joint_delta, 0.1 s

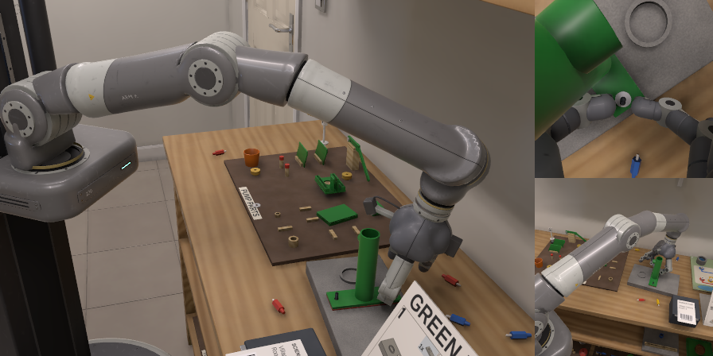R joints -1 67 1 43 -31 101 -111, 744 26 47, -25 2 -97, 15 99 -2, 15, tips 0 -20 158, 30 102 173, 0 18 160, -30 108 170. Torso joints 740. Camera 818 -793 675, -31 83 -46, 94 35 0

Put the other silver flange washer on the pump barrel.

R500500500500500500500502t500499500i500517488m500501500r500511491
